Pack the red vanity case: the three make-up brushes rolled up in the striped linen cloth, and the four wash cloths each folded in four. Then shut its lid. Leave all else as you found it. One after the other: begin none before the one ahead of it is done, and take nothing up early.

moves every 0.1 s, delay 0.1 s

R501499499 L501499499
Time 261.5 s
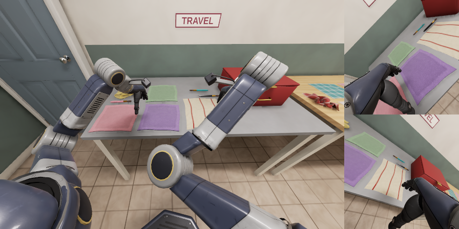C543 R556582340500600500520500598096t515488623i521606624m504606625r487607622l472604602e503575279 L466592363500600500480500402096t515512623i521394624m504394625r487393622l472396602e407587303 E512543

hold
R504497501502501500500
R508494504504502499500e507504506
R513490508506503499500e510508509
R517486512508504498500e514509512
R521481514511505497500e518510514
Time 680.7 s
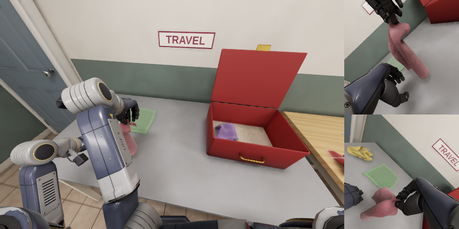C542 R458586332501600509501491600000t519536625i523553627m508548626r488547622l472549610e486587248 L428622321505599513466514407032t515477624i521430625m504429625r487429622l472427610e419633241 E500542

hold
hold
hold
hold
hold
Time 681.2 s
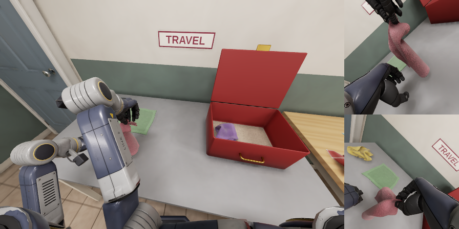C542 R458586332501600509501491600000t519536625i523553627m508548626r488547622l472549610e486587248 L428622321505599513466514407032t515477624i521430625m504429625r487429622l472427610e419633241 E500542

hold
hold
hold
hold
hold
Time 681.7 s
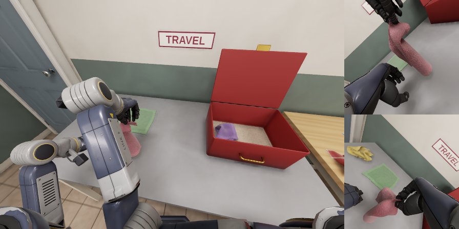C542 R458586332501600509501491600000t519536625i523553627m508548626r488547622l472549610e486587248 L428622321505599513466514407032t515477624i521430625m504429625r487429622l472427610e419633241 E500542

hold
hold
hold
hold
hold
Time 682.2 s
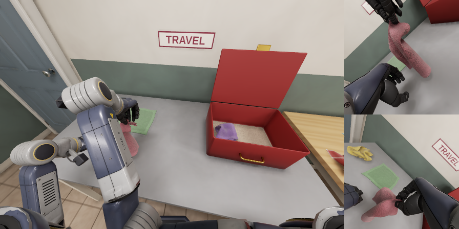C542 R458586332501600509501491600000t519536625i523553627m508548626r488547622l472549610e486587248 L428622321505599513466514407032t515477624i521430625m504429625r487429622l472427610e419633241 E500542

hold
hold
hold
hold
hold
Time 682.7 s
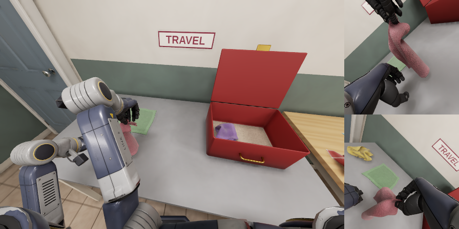C542 R458586332501600509501491600000t519536625i523553627m508548626r488547622l472549610e486587248 L428622321505599513466514407032t515477624i521430625m504429625r487429622l472427610e419633241 E500542

hold
hold
hold
hold
hold
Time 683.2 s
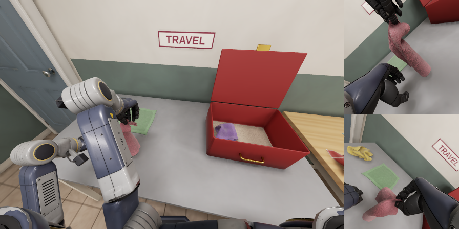C542 R458586332501600509501491600000t519536625i523553627m508548626r488547622l472549610e486587248 L428622321505599513466514407032t515477624i521430625m504429625r487429622l472427610e419633241 E500542

hold
hold
hold
hold
hold
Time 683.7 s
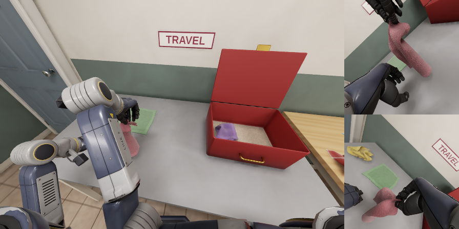C542 R458586332501600509501491600000t519536625i523553627m508548626r488547622l472549610e486587248 L428622321505599513466514407032t515477624i521430625m504429625r487429622l472427610e419633241 E500542

hold
hold
hold
hold
hold
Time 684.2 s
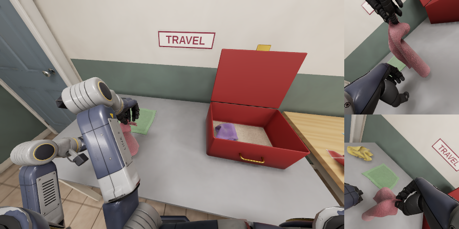C542 R458586332501600509501491600000t519536625i523553627m508548626r488547622l472549610e486587248 L428622321505599513466514407032t515477624i521430625m504429625r487429622l472427610e419633241 E500542

hold
hold
hold
hold
hold
